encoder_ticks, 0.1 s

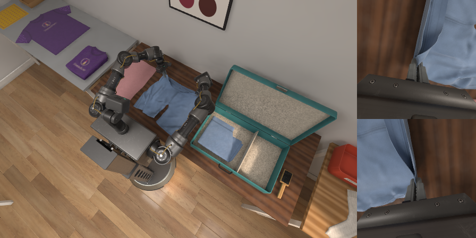R joints 104 10 -123 57 -60 40 53, 662 -144 79, -5 26 -97, 100 1 -5, 3. L joints 106 14 -128 58 -57 44 50, 667 194 88, -5 -26 -96, -100 2 4, 4. Torso joints 637. Base. Camera -15 -450 1261, 31 24 -92, 56 -83 -3
3232,2166,647,2693,1368,2501,2656,3,3259,2211,588,2705,1400,2543,2621,4,637,0,0,2048

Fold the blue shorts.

3234,2163,642,2688,1365,2504,2653,0,3260,2209,584,2703,1398,2542,2620,5,637,0,0,2048
